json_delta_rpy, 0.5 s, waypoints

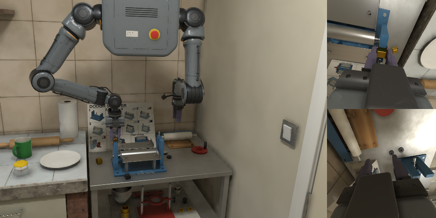R 305 -252 205, 0 0 -100, -99 -13 0, 56. L 96 119 162, -1 0 -100, -13 99 0, 27. Base. Camera -1345 80 761, 95 -14 -29, -14 -99 4

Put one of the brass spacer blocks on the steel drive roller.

{"right": {"position": {"x": 0.1, "y": -0.1, "z": 0.1}}, "left": {"position": {"x": 0.8, "y": -0.6, "z": -43.7}, "rotation": {"roll": -0.1, "pitch": 0.0, "yaw": 0.0}, "grip": 0.00}, "base": {"forward": -0.1, "left": 0.0, "turn_left": 0.0}}
